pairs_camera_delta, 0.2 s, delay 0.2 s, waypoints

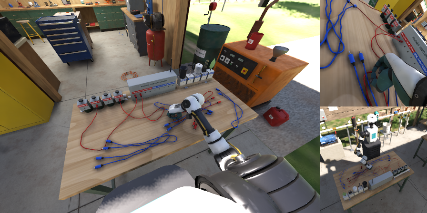R 89 83 754, 0 66 75, -95 -23 20, 0, tips 18 39 107, 19 53 108, 7 44 66, -9 41 58, -21 40 53. Base. Head -22 48. Camera 635, 0 -66 -75

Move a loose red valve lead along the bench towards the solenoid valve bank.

position x=-5 y=+1 z=-3 rotation rx=+0.0 ry=-0.3 rz=-0.4 thumb thumb_x=+1 thumb_y=+7 thumb_z=-4 index index_x=+2 index_y=-7 index_z=-4 middle middle_x=+0 middle_y=+1 middle_z=-1 ring ring_x=+0 ring_y=+0 ring_z=+0 little little_x=+0 little_y=+1 little_z=-1 | base forward=+0 left=+0 turn_left=+0.0
